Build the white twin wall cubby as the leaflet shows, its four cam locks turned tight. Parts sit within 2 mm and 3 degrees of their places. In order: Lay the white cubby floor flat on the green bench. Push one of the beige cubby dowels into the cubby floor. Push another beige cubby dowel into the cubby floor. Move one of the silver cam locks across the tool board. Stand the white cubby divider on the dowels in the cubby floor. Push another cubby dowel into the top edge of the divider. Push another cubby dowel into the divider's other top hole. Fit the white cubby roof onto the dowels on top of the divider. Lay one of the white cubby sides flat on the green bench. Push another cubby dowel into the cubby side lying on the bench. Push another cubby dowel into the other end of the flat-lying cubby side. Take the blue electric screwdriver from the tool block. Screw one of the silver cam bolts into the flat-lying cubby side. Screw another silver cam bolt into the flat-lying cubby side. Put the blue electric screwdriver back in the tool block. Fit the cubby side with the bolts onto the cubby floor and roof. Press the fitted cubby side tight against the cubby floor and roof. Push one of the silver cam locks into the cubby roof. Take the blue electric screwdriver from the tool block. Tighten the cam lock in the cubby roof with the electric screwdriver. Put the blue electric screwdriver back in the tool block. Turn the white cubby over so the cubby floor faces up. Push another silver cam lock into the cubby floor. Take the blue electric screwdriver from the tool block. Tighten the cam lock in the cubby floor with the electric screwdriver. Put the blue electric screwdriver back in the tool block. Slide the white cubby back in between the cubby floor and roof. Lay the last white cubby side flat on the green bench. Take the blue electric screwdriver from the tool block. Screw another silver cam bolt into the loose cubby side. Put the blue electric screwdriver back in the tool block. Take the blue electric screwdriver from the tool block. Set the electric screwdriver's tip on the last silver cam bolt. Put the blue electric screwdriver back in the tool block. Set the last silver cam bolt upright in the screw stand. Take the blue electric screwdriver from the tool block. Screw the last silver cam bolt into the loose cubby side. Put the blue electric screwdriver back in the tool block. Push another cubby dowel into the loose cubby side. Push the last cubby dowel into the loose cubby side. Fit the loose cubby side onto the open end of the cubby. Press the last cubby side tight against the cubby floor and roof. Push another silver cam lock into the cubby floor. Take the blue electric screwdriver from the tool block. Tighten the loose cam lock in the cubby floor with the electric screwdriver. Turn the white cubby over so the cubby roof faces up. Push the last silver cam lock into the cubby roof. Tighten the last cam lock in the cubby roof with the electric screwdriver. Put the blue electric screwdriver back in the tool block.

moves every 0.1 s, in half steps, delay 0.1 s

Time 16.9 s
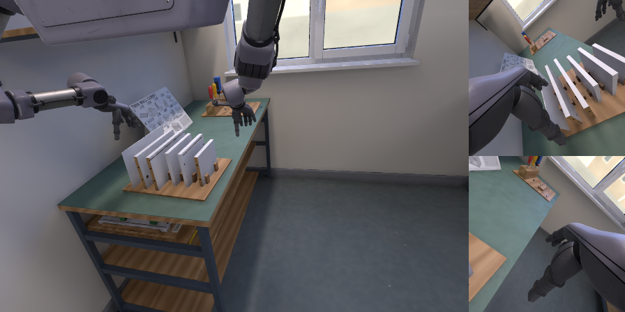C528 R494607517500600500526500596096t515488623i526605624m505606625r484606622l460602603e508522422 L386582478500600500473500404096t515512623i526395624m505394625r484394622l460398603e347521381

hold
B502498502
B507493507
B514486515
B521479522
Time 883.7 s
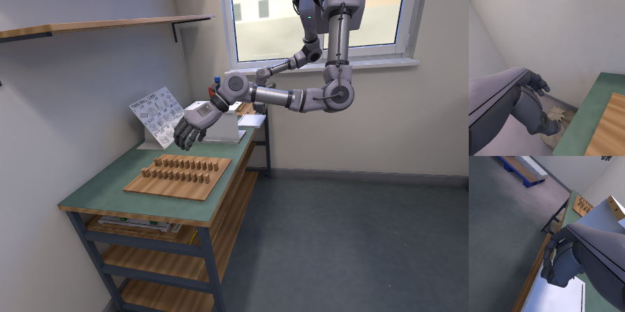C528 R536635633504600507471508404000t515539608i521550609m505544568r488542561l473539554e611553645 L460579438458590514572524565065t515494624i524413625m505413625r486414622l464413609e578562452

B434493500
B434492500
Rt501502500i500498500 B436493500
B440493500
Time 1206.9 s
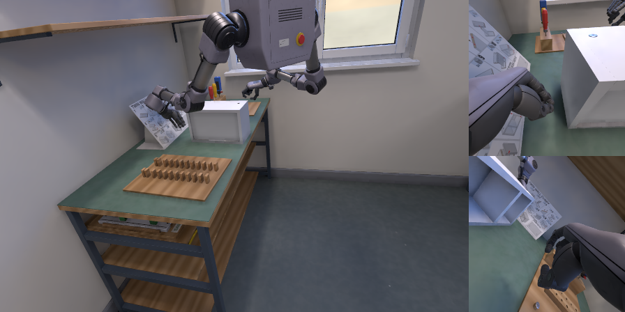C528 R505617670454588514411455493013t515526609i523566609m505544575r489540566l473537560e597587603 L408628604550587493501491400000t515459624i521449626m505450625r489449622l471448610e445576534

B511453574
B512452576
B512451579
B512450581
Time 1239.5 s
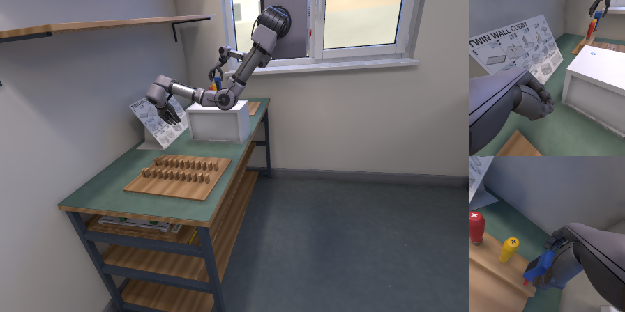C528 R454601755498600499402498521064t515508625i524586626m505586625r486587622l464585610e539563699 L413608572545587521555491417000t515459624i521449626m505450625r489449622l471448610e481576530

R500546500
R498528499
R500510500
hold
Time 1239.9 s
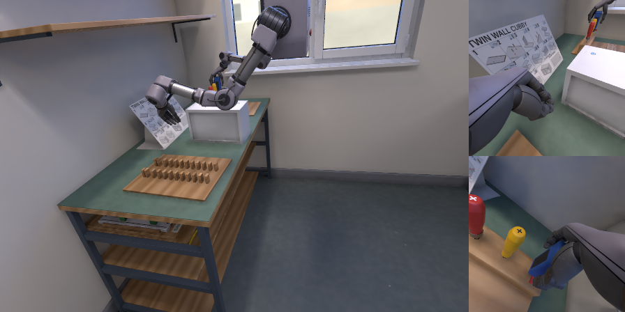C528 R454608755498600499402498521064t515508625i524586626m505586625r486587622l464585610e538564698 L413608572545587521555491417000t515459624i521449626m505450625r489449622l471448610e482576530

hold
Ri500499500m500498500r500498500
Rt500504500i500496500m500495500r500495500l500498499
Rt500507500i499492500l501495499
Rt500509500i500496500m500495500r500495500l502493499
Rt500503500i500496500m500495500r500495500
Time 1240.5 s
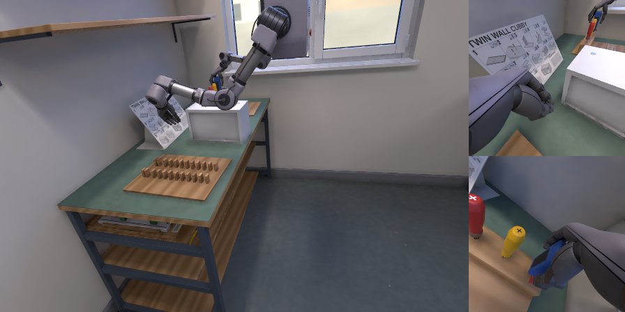C528 R454608755498600499402498521054t515512625i524581626m505582625r486582622l465581611e539564698 L413608572545587521555491417000t515459624i521449626m505450625r489449622l471448610e481576530

Rt500503500i500497500m500495500r500495500l500501499
Rt500503500i500496500m500499500l500499500
Rt501517497i499490499m500497499l500499500
Rt500501500i500497500m500497500r500498500l501497500
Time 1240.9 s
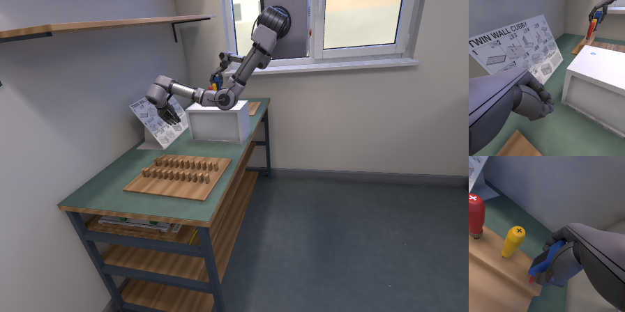C528 R454608755498600499402498521046t515517625i523577626m505578625r487577622l465578609e539564698 L413608572545587521555491417000t515459624i521449626m505450625r489449622l471448610e481576530

R500498500i500496500m500495500r500495500l501496500
Rt500499500i500499500m500501500l501495500
R500496500t501518496i499491498m500498499r501494500l501495500
R500496500t503533490i499484496m500494498
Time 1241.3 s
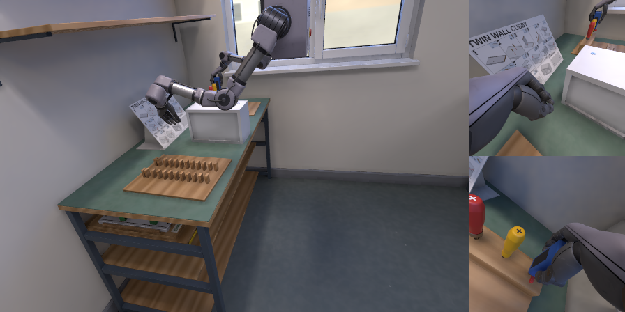C528 R454608755498600499402498521041t515518625i523573626m505575625r487573622l466573609e539564698 L413608572545587521555491417000t515459624i521449626m505450625r489449622l471448610e481576530

R500494500t504541485i498479494m500490498r500494499
R497492501t504538486i498478494m500491498r501492498
R497492501t504539485i498476493m500490497l500498500
R500492500
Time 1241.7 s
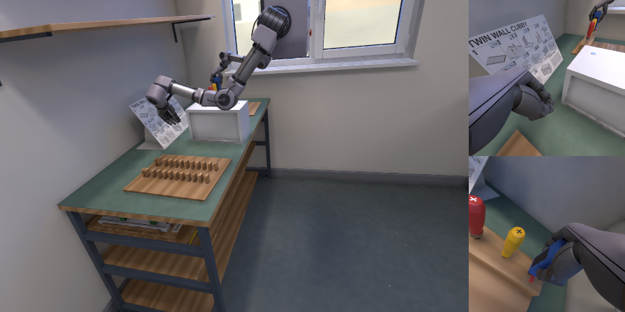C528 R454607755498600499402498521036t515523624i523573625m505574625r487574622l467571609e539564698 L413608572545587521555491417000t515459624i521449626m505450625r489449622l471448610e481576530

R500494500
hold
hold
R499476502
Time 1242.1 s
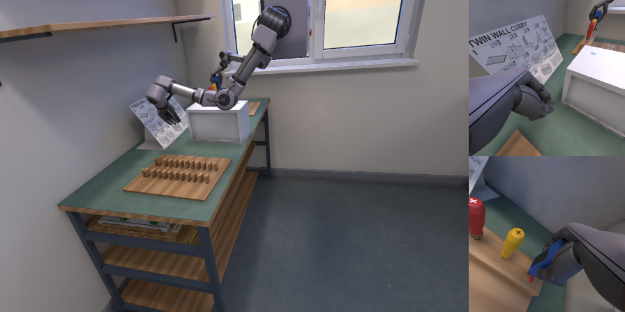C528 R455606755498600499402498521036t515522624i523573625m505574625r487573622l467569609e539564698 L413608572545587521555491417000t515459624i521449626m505450625r489449622l471448610e481576530

R499454502
R499442502
R498444499
R500446500
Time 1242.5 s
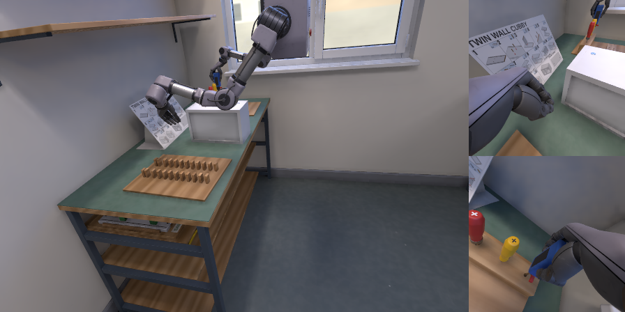C528 R454596755498600499402498521036t515522624i523573625m505574625r487573622l467569609e539562700 L413608572545587521555491417000t515459624i521449626m505450625r489449622l471448610e481576530

R499448502
R499450502
R500458500
R500470500
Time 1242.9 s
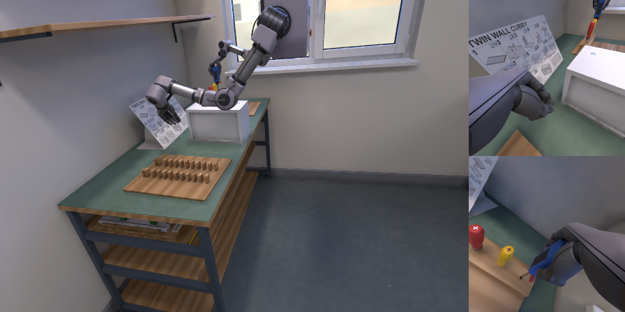C528 R454586755498600499402498521036t515522624i523573625m505574624r487573622l467569609e539559702 L413608572545587521555491417000t515459624i521449626m505450625r489449622l471448610e481576530

R499482502
R499492502
hold
R500498500
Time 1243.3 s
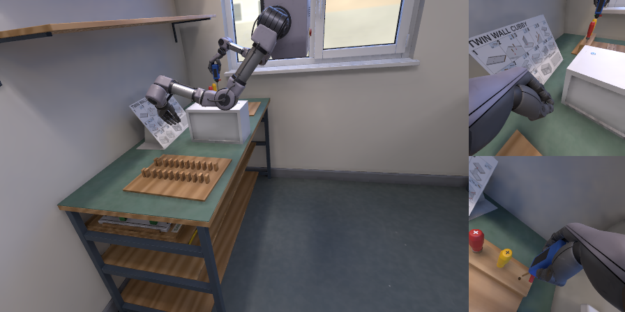C528 R454584755498600499402498521036t515522624i523573625m505574624r487573622l467569609e539558703 L413608572545587521555491417000t515459624i521449626m505450625r489449622l471448610e481576530

hold
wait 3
R500460500
R499420502
R498400504
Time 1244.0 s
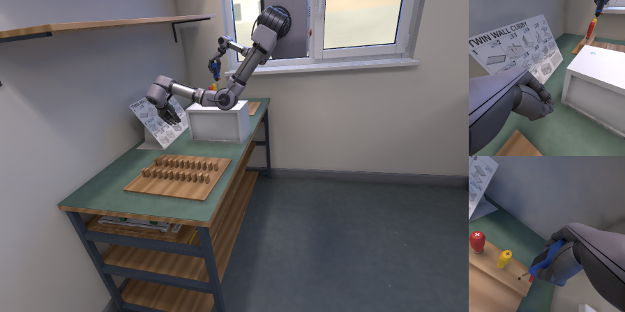C528 R454576755498600499402498521036t515522624i523573625m505574624r487573622l467569609e538556704 L413608571545587521555491417000t515459624i521449626m505450625r489449622l471448610e482576530

R499410502
R500444500
R500478500
hold
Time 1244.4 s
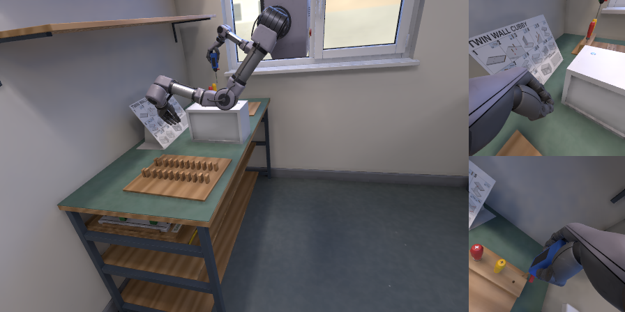C528 R454564755498600499402498521036t515522624i523573625m505574624r487573622l467569609e535551706 L413608572545587521555491417000t515459624i521449626m505450625r489449622l471448610e481576530

hold
hold
B496502500
B488506500
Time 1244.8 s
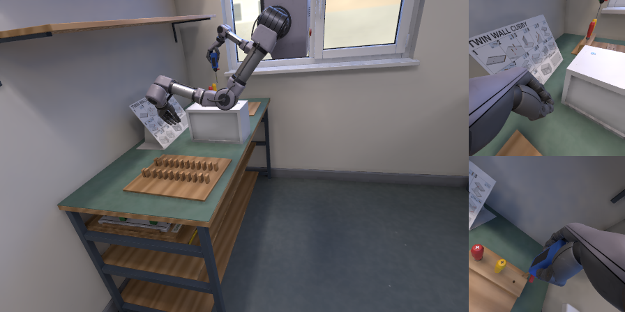C528 R455564755498600499402498521036t515522624i523573625m505574624r487573622l467569609e536551706 L413608571545587521555491417000t515459624i521449626m505450625r489449622l471448610e482576530

B480510500
B472513500
B465516500
B458520500
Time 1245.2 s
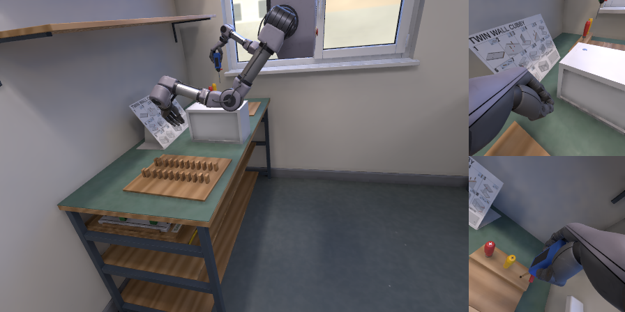C528 R464564747498600499402498521036t515522624i523573625m505574624r487573622l467569609e545551697 L422608563545587521555491417000t515459624i521449626m505450625r489449622l471448610e491576522

B452523500
B447525500
B443527500
B440528500
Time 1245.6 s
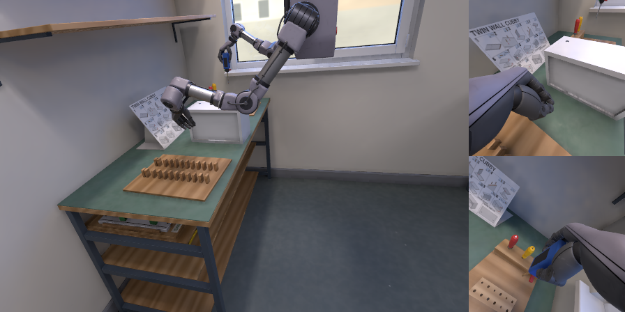C528 R482564730498600499402498521036t515522624i523573625m505574624r487573622l467569609e563551681 L440608546545587521555491417000t515459624i521449626m505450625r489449622l471448610e509576505

B437530500
B436530500
B435530500
B437529500
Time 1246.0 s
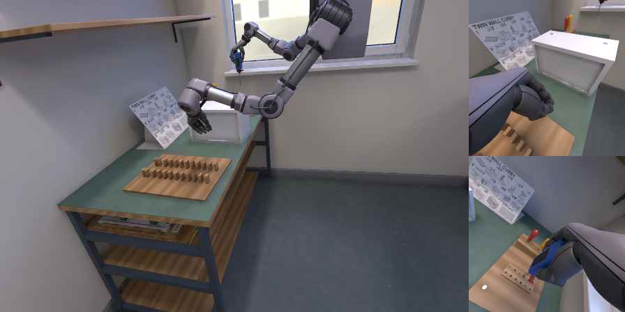C528 R505564709498600499402498521036t515522624i523573625m505574624r487573622l467569609e585551660 L463608526546587521555491417000t515459624i521449626m505450625r489449622l471448610e531576485

B439529500
B443527500
B447525500
B453522500
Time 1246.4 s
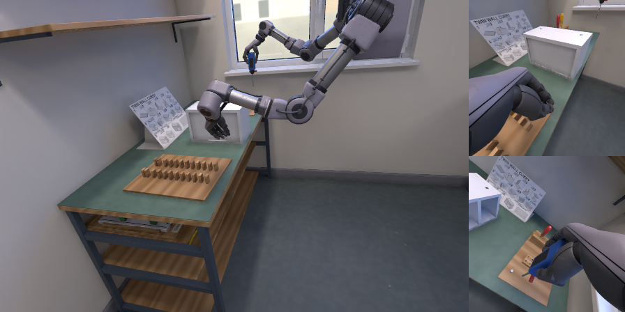C528 R525564691498600499402498521036t515522624i523573625m505574624r487573622l467569609e606551642 L483608507545587521555491417000t515459624i521449626m505450625r489449622l471448610e552576466

B459520500
B466516500
B474513500
B481509500
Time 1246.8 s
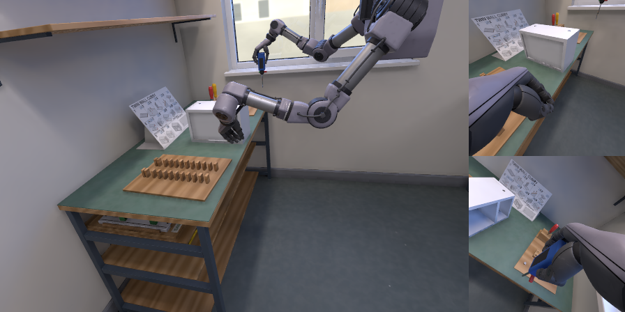C528 R538564679498600499402498521036t515522624i523573625m505574624r487573622l467569609e618551630 L496608495545587521555491417000t515459624i521449626m505450625r489449622l471448610e564576454

B489505500
hold
hold
hold
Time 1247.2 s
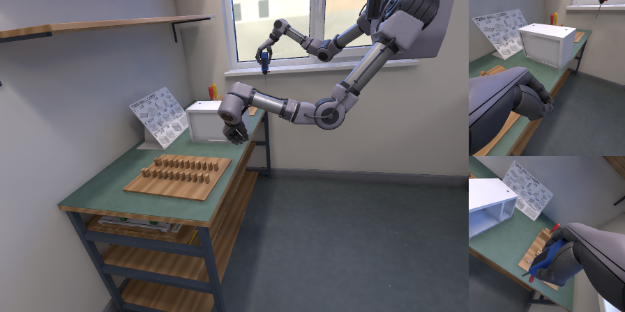C528 R540564677498600499402498521036t515522624i523573625m505574624r487573622l467569609e620551628 L498608494545587521555491417000t515459624i521449626m505450625r489449622l471448610e567576452

hold
hold
hold
hold
R479492463500496500500
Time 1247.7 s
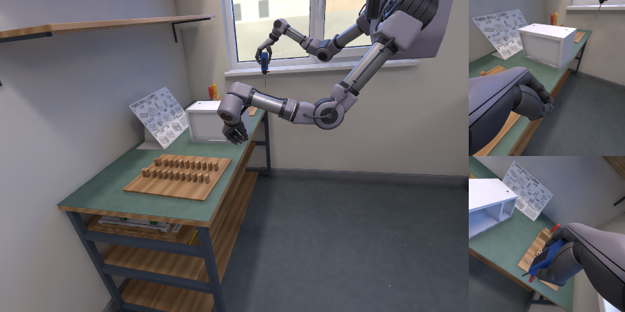C528 R539564677498600499402498521036t515522624i523573625m505574624r487573622l467569609e620551628 L498608494545587521555491417000t515459624i521449626m505450625r489449622l471448610e567576453

R455486425500492500500
R443484407502490501500
R443484407503490499500
R446482411501490498500
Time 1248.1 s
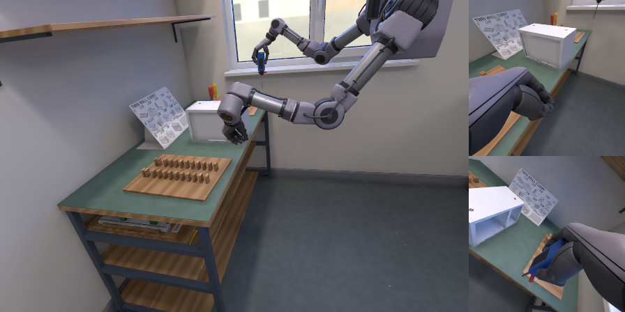C528 R531562662498600500401498516036t515522624i523573625m505574624r487573622l467569609e611556619 L498608493545587521555491417000t515459624i521449626m505450625r489449622l471448610e567576452

R446482411500490500500
R446484411500490500500
R446484411500490500500
R445482412500490500500
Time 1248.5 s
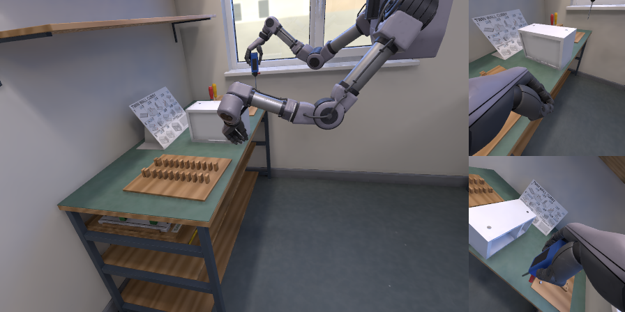C528 R519559643498600500400498508036t515522624i523573625m505574624r487573622l467569609e598557606 L498608494545587521555491417000t515459624i521449626m505450625r489449622l471448610e567576453

R446482411501490498500
R446484411501490498500
R446484411500490500500
R446484411502490501500
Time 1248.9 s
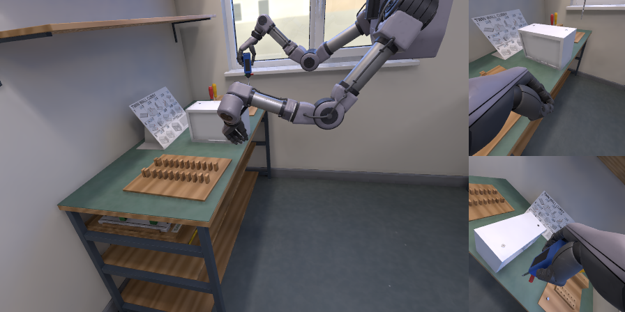C528 R508556623499600500400499501036t515522624i523573625m505574624r487573622l467569609e587555590 L498608494545587521555491417000t515459624i521449626m505450625r489449622l471448610e567576453

R446484411502490501500
R447486413500490500500
R454490423500492500500
R468504448
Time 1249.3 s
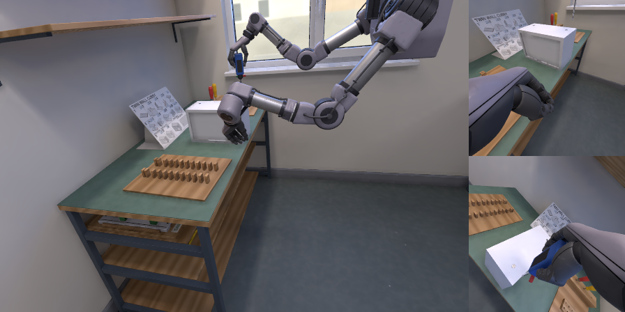C528 R497553604499600500400499494036t515522624i523573625m505574624r487573622l467569609e579550576 L498608493545587521555491417000t515459624i521449626m505450625r489449622l471448610e567576452

R484520472502498501500
R495522491500498500500
R499512497
hold
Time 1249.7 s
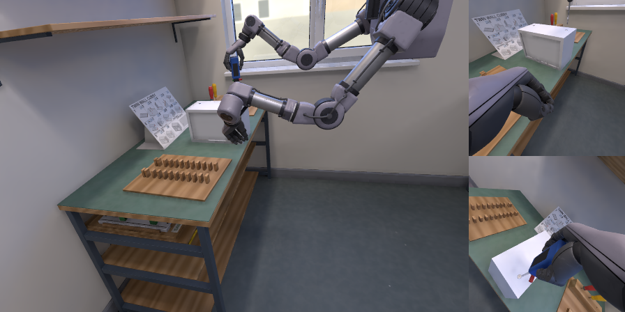C528 R494557599499600500400499492036t515522624i523573625m505574624r487573622l467569609e579551573 L498608494545587521555491417000t515459624i521449626m505450625r489449622l471448610e567576452

R500498500
hold
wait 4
R497506501
R497514501
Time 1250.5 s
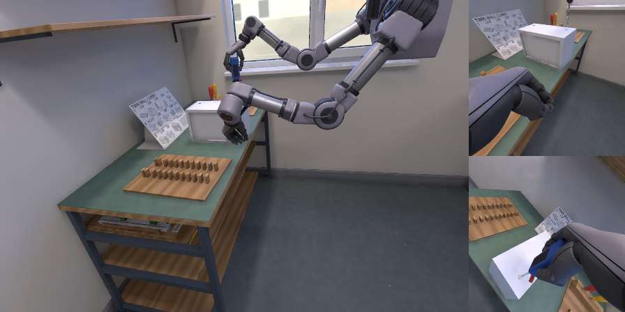C528 R494557599499600500400499492036t515522624i523573625m505574624r487573622l467569609e579551573 L498608494545587521555491417000t515459624i521449626m505450625r489449622l471448610e567576452

R500518500
R500516500
R500512500
R500508500
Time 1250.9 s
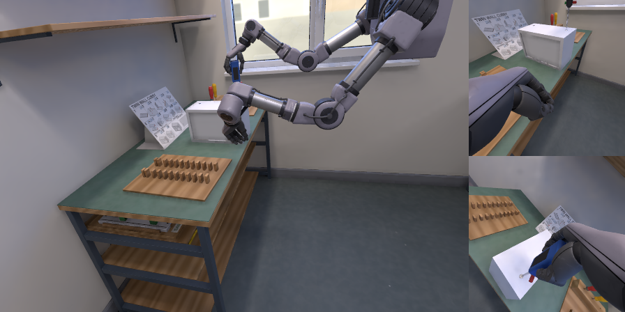C528 R494561599499600500400499492036t515522624i523573625m505574624r487573622l467569609e580553573 L498608494545587521555491417000t515459624i521449626m505450625r489449622l471448610e567576452

R500504500
R499504502i498477494m500491498r501491497
R500506500
R500508500
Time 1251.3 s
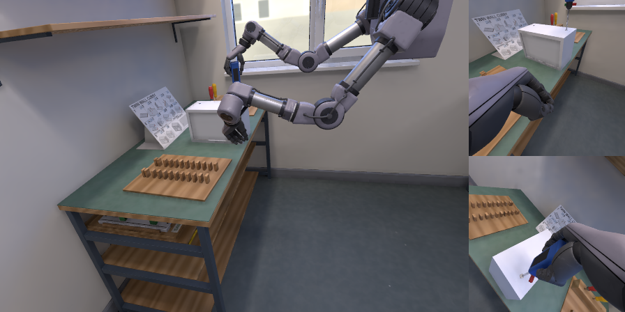C528 R494562599499600500400499492036t515522624i523573626m505573625r487573622l467569609e581553573 L498608494545587521555491417000t515459624i521449626m505450625r489449622l471448610e567576452

R503510499
R504514500i498477493r501493498
R504514500
R503516499
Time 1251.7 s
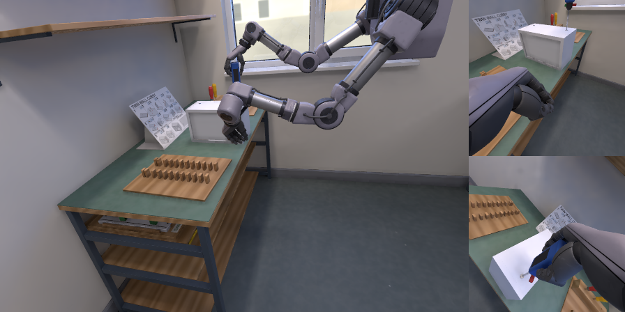C528 R494563599498600500400498492036t515522624i523573626m505574625r487573621l467569609e581554573 L497608494545587521555491417000t515459624i521449626m505450625r489449622l471448610e567576452

hold
R505516498501500498500
hold
hold
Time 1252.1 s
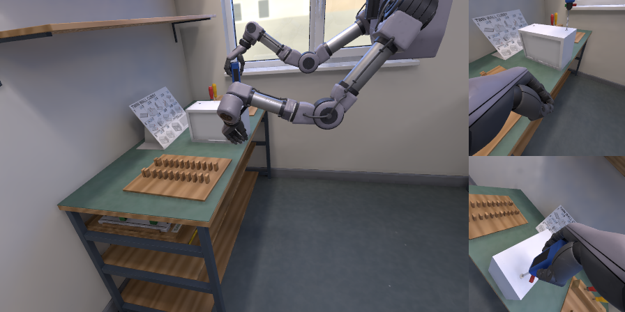C528 R494563598498600501400498492036t512522624i523572625m505574625r487575621l467569609e581554572 L497608494545587521555491417000t515459624i521449626m505450625r489449622l471448610e567576452

R503516499i498479494
hold
hold
Rt510539485m500490497r500491498
